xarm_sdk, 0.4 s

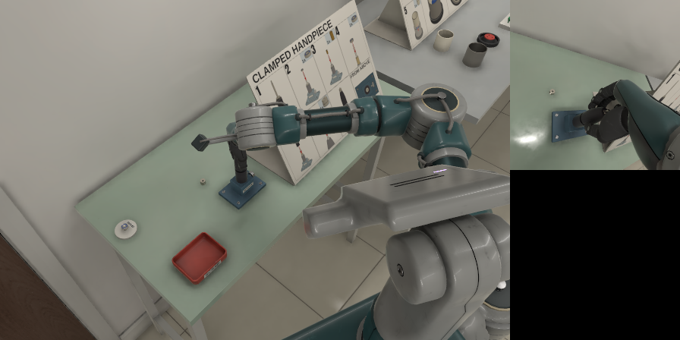R 581 -30 116, -1 0 -100, 98 -17 -1, 21, tips 15 29 124, 23 65 125, 6 65 125, -10 41 63, -21 39 57. Base. Camera -31 193 864, 59 -25 -77, -42 -91 -3
arm.set_servo_cartesian([580.7, -29.7, 116.0, -179.7, 0.2, 80.0])
arm.set_gripper_position(188)
arm.move_thumb(15.3, 28.9, 124.1)
arm.move_index(23.5, 65.3, 125.4)
arm.move_middle(5.7, 65.0, 125.4)
arm.move_ring(-9.6, 40.5, 63.3)
arm.move_little(-20.9, 39.3, 56.8)
base.move(0.0, 0.0, 0.0)

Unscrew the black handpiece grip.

arm.set_servo_cartesian([581.6, -31.1, 118.1, -179.7, -0.4, 124.9])
arm.set_gripper_position(44)
arm.move_thumb(14.6, 41.0, 120.3)
arm.move_index(22.3, 57.5, 123.0)
arm.move_middle(6.0, 58.4, 123.5)
arm.move_ring(-9.6, 40.6, 58.4)
arm.move_little(-20.9, 39.9, 53.5)
